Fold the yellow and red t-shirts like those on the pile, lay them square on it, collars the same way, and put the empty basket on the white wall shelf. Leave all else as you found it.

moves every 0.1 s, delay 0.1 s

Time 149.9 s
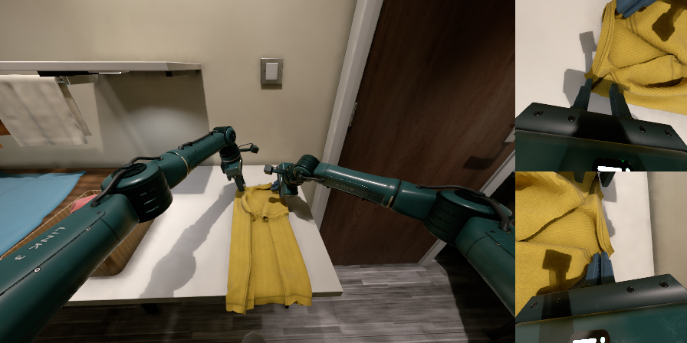C532 R513605388467575557494438578003e586561305 L481603388522597511504511401032e446550311 E499531

L501508502
L500509501501500498500
L501509501
L500508501
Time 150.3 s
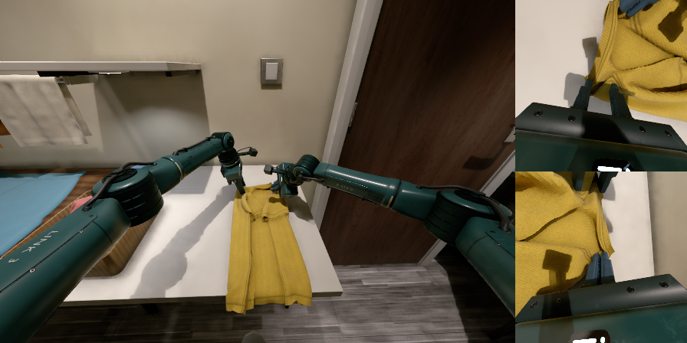C532 R513605388467575557494438578003e586561305 L482607389526596514505513401032e440553311 E499531

L501507500
L500508500
L500508500
hold
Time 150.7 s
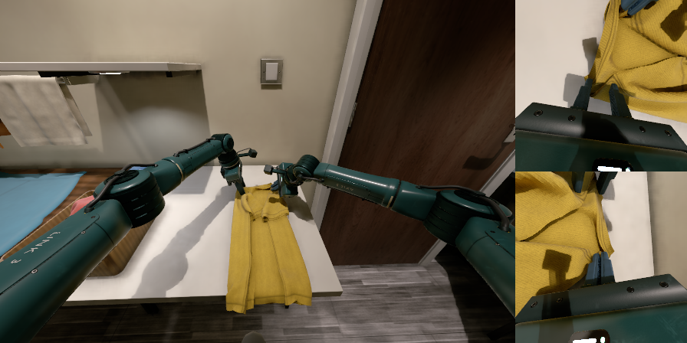C531 R513605389467575557494438578003e586561305 L482607389526595515505514401032e441554311 E499531

hold
L501508500500500501494
hold
hold
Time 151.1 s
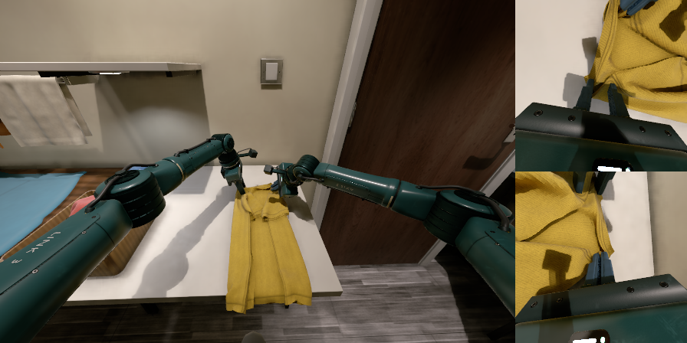C531 R513605389467575557494438578003e586561305 L482607389525596514505513401026e441554311 E499531

hold
L500508501500500500495
hold
hold
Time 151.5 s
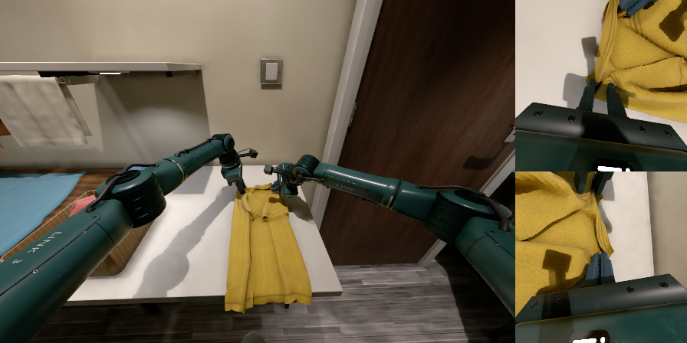C531 R513605389467575557494438578003e586561305 L482607389526596514505513401021e442554311 E499531

hold
L499508501501500500494
L499508500
hold
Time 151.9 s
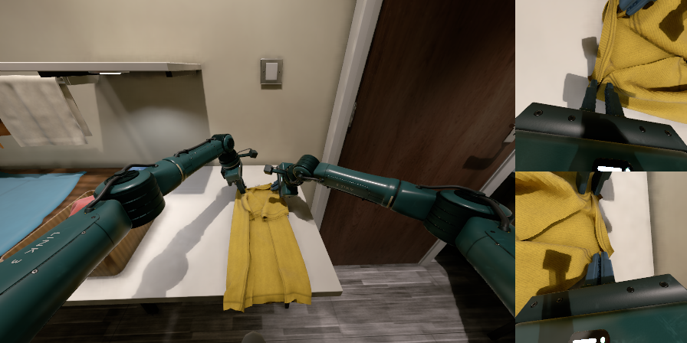C531 R513605389467575557494438578003e586561305 L482607389526596514505513401016e441554311 E499531

hold
L499508501500500501495
hold
L499507500
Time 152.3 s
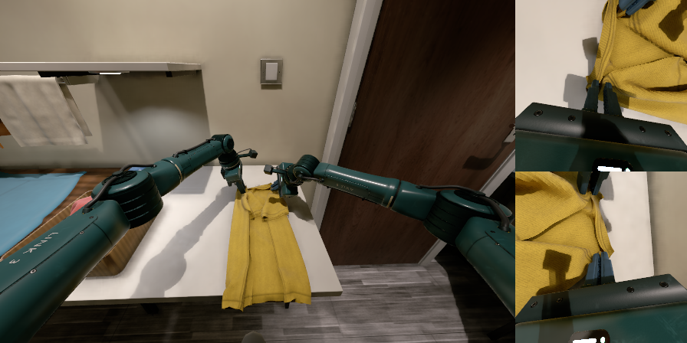C531 R513605389467575557494438578003e586561305 L482608389526596514505514401011e440554311 E499531

hold
L499507501500500500497
hold
L499507500
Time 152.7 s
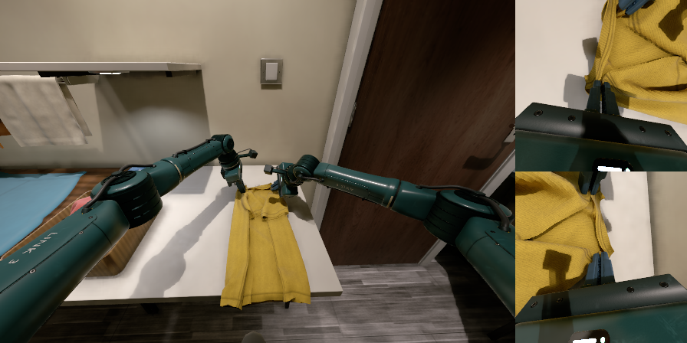C531 R513605389467575557494438578003e586561305 L482608389526595514505514401005e440554311 E499531

hold
L499507500500499501495
hold
hold
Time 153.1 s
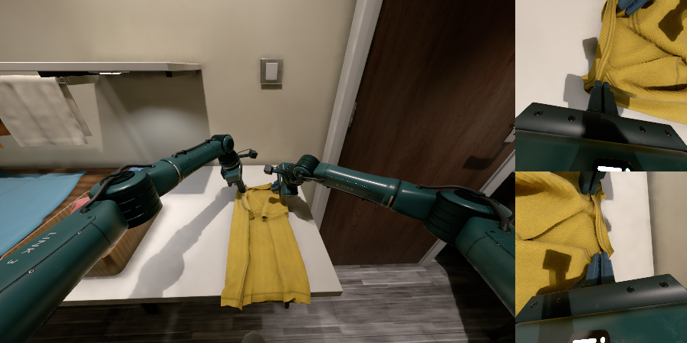C531 R513605389467575557494438578003e586561305 L482608389526595515506514401003e439554311 E499531

hold
hold
hold
hold
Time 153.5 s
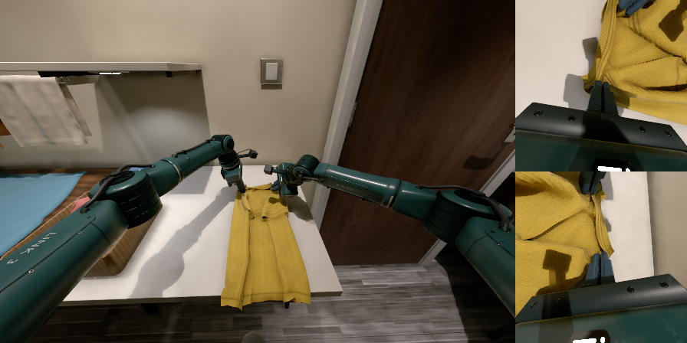C531 R513605389467575557494438578003e586561305 L482608389526595515506514401003e439554311 E499531

hold
hold
hold
R500498501 L499502501501500500500
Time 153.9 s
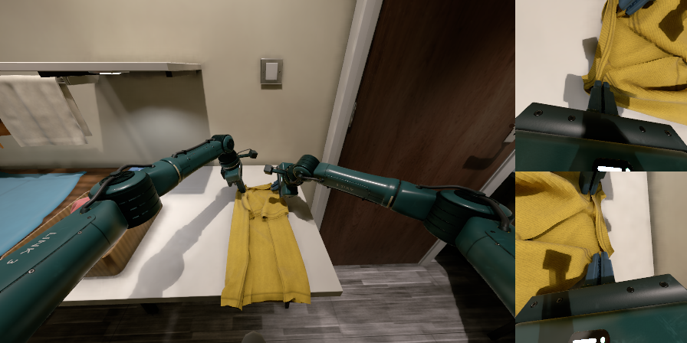C531 R513605389467575557494438578003e586561305 L482608389526595515506514401003e439554311 E499531

R500495501 L499497501503500500500e488496501
R500490500 L499489500505499501500e480490500
R501487500 L500482499506498501500
R501485499 L500479498506498500500
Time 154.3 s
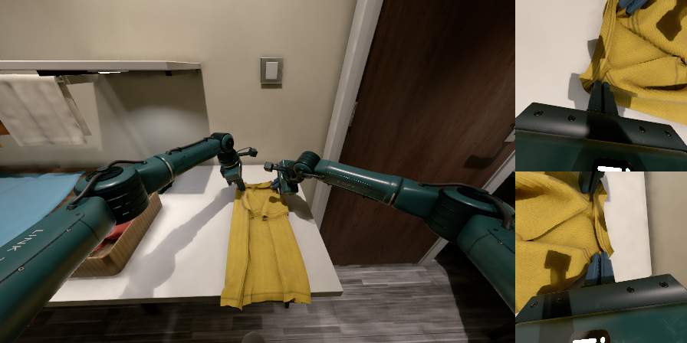C532 R513602388467575557494438578003e586559305 L482604388525595520506519402003e434552311 E499531

R501485499 L500479499506498500500
R501484498 L500480498506499501500
R501483497 L501480497507499501500
R500481496 L501480496507498501500
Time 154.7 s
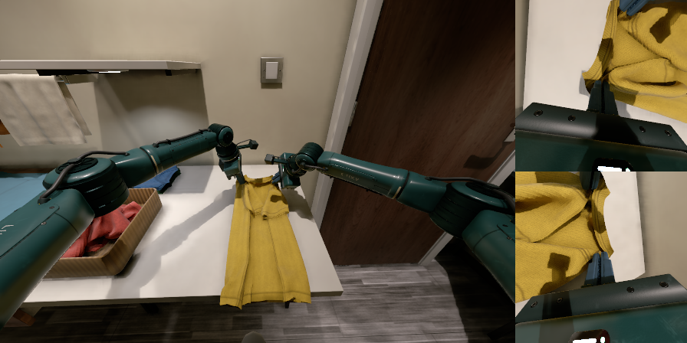C532 R514595388467575557494438578003e587556305 L482595387524593529508527404003e427547310 E499531

R500481495e504487499 L500481496507498501500
R501481495 L501481495507498502500
R501482494 L501481495507499502500
R501482494 L501481494506499501500
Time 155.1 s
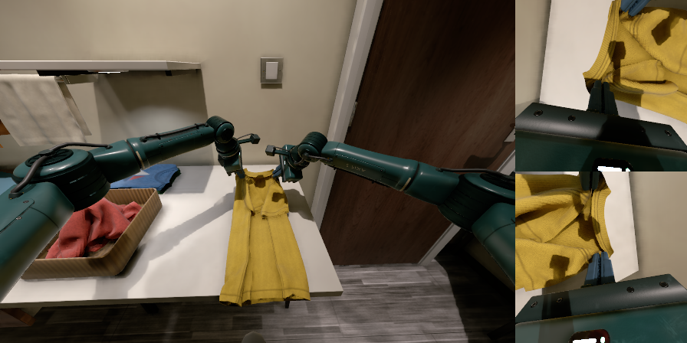C532 R514587385466575557494438578003e589552305 L482587385521590539510537408003e421543309 E499531

R501483493 L501482494504499501500
R501484493 L501482494504499501500
R502486493499500499500 L502484493504499501500
R501489494 L501487494503499501500
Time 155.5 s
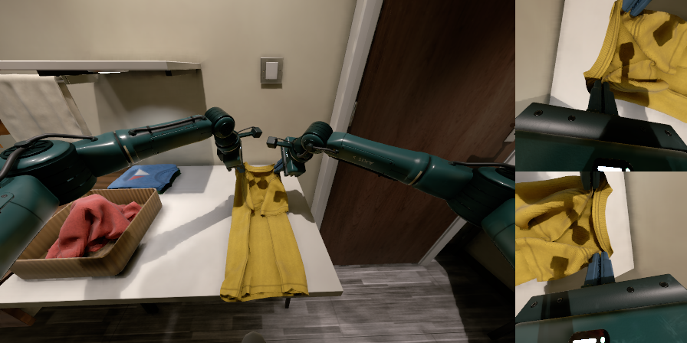C532 R514580382467575557494438578003e590549304 L483580382519587545511544411003e417539308 E499531

R501491496 L500491496
L500495498501500500500
hold
hold
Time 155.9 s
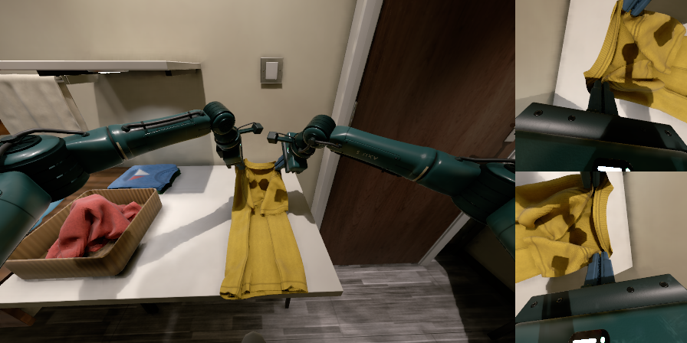C532 R515577381467576557494438578003e591547303 L483577381518586547511546412003e416536307 E499531

hold
hold
B496500500
B485499500
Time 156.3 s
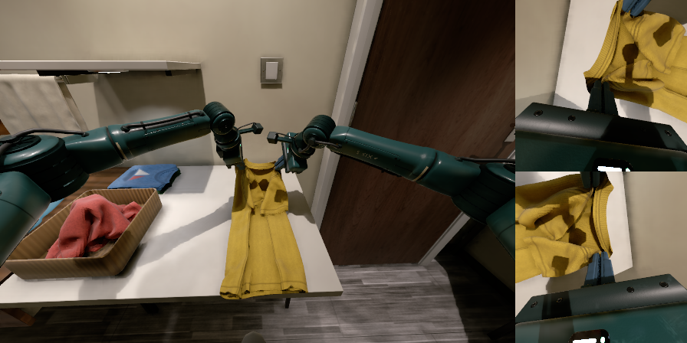C532 R515577381467576557494438579003e591547303 L483577381518586547511546412003e416536307 E499531

B469499500
B454499500
B445499500
B443498500
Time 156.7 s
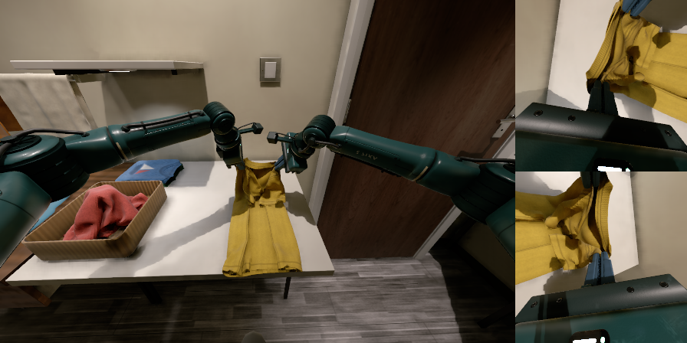C532 R515577381467576557494438579003e591547306 L483577381518586547511546412003e416536310 E499531

B447498500
R500500500 B456498500
B469499499
B485500499
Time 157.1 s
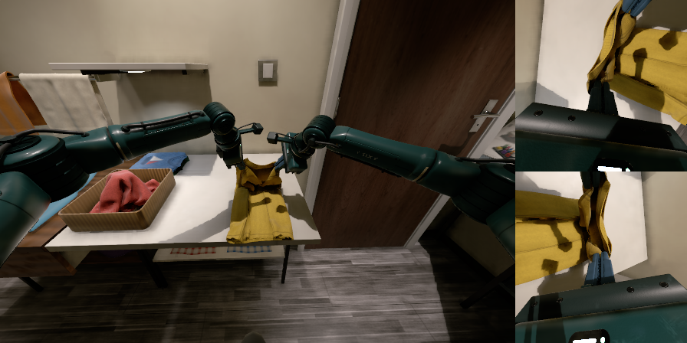C531 R515577381467575557494438578003e591547306 L483576381518586547511546412003e416536309 E499531

hold
hold
hold
hold
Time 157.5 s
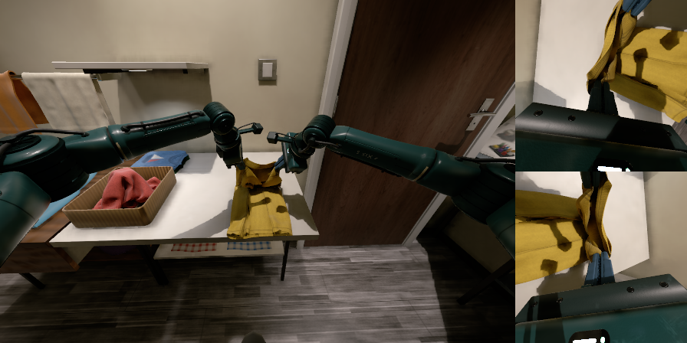C532 R515577381467576557494438579003e591547303 L483577381518586547511546412003e416536307 E499531

L500500500
hold
hold
hold
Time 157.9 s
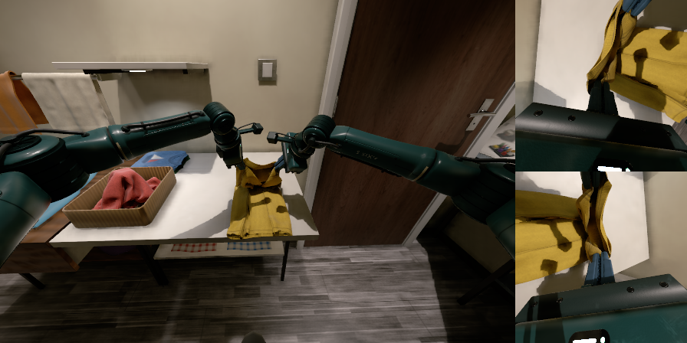C532 R515577381467576557494438579003e591547303 L483577381518586547511546412003e416536307 E499531

R500502496 L500501496501500500500
R500503491 L500503491502500500500
R501505486 L500505486503499500500
R501506484 L500506484503499500500
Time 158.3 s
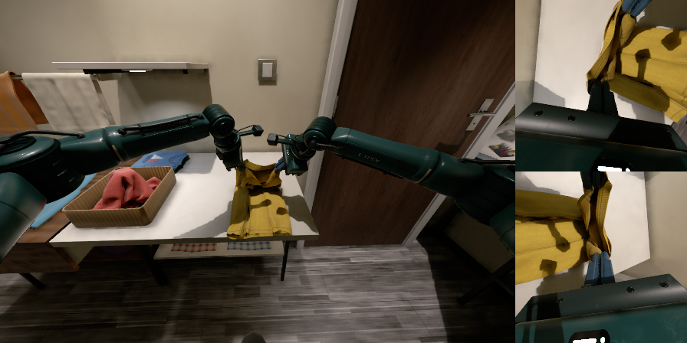C532 R514578378467575557494438578003e592547303 L483578378518585549511547413003e414537306 E499531

R501507483 L500507483503499500500
R501507483 L500507484503499500500
R501508483 L500507484503500500500
R501508483 L500507484503500500500
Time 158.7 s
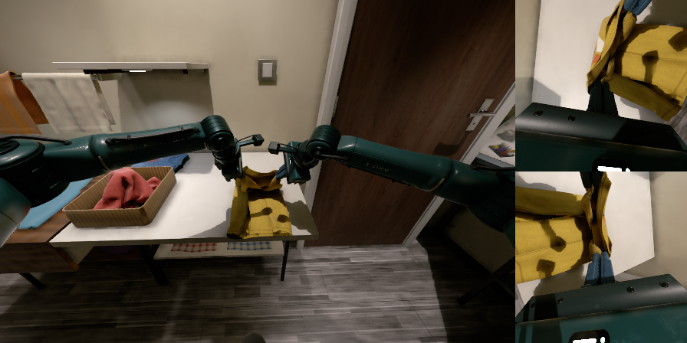C532 R515581371467575557494438578003e596548300 L483581371517583553513551415003e409537305 E499531

R500508483 L501508483503499500500
R500508483500500501500 L501508483503499500500
R501509484501500501500 L501509484503499500500e494499497
R501509484502500500500 L500509484503499500500
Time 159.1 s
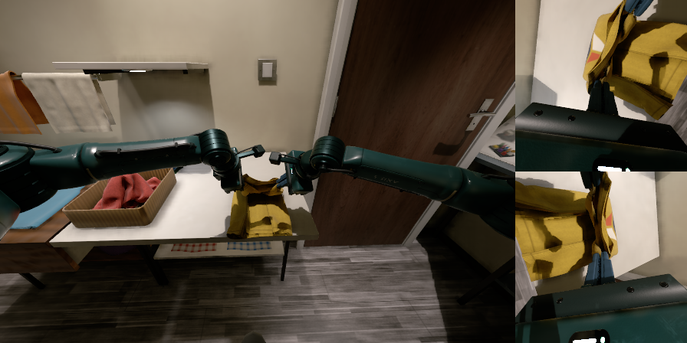C532 R515584364467575557494438578003e599550298 L483584364517581557513555418003e406539303 E499531

R500509484502500500500 L500509484503500500500
R501509484502500500500 L500510484502500500500
R501510484502499500500 L500510485502499500500
R501510484502500500500 L500509485503499500500
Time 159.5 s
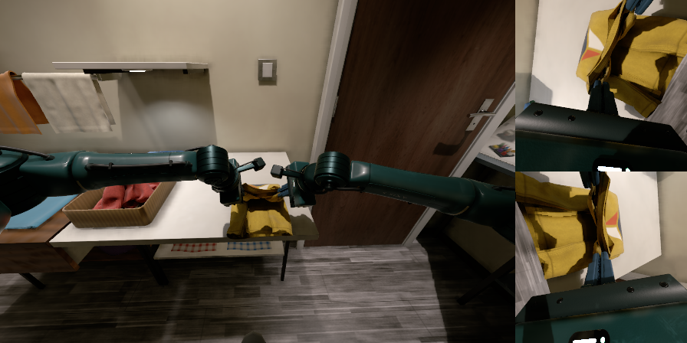C532 R515588358467573560494435576003e602552295 L483588358516579560514558420003e403539302 E499531

R501511484502500500500 L500510484
R501510484 L501511484503500500500
R501511485501500500500 L501511485
R500511485e504504496 L501511486502499500500
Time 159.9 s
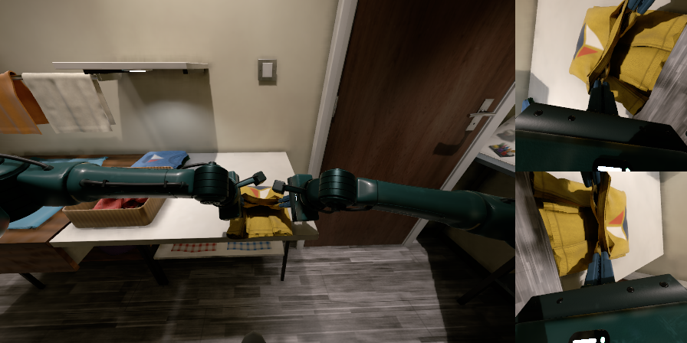C532 R516593351467571562494433574003e605555293 L483593351516576563514561422003e402542302 E499531

R500511485e504504496 L500511486502499500500
R501511485e503504496 L500511485503500500500
R501512485 L500511487503500500500
R501511487 L500510489502499500500
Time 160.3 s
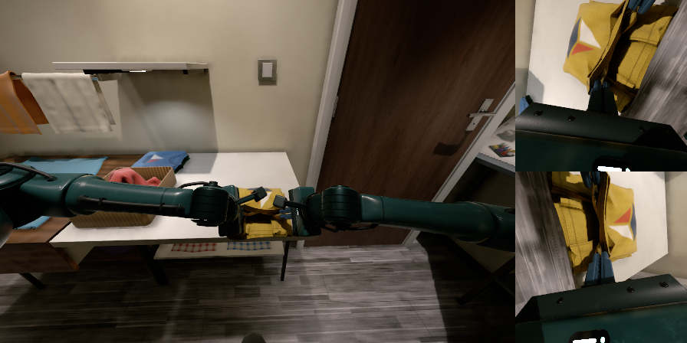C532 R516598345467571562494433574003e607557291 L483598345515574566515564425003e401545302 E499531

R500509490 L501509490
R500506493 L501506493501500500500
R500503496 L500503496
hold
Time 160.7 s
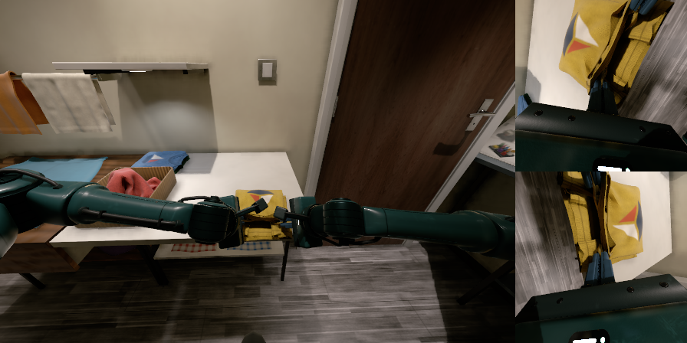C532 R516601341467571562494433574003e607560290 L484601341515573567515565426003e402548302 E499531

R500500499
hold
R500500500
hold
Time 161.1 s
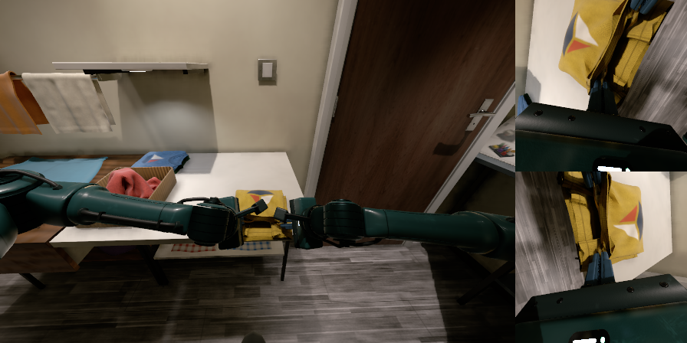C532 R516601341467571562494433574003e608560290 L483601341515573567515565426003e402548302 E499531

hold
R501503501 L499502501
R501505502 L497505501
R502508502 L496508501
